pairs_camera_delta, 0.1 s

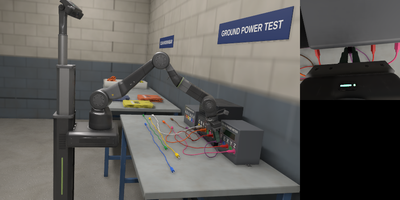R 391 231 1466, 26 94 22, 19 18 -97, 12. Base. Camera 1370, 7 -98 -17

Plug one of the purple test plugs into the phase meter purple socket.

position x=+0 y=-1 z=+0 rotation rx=+0.2 ry=+0.1 rz=-0.9 grip=+10 | base forward=+0 left=+0 turn_left=+0.0
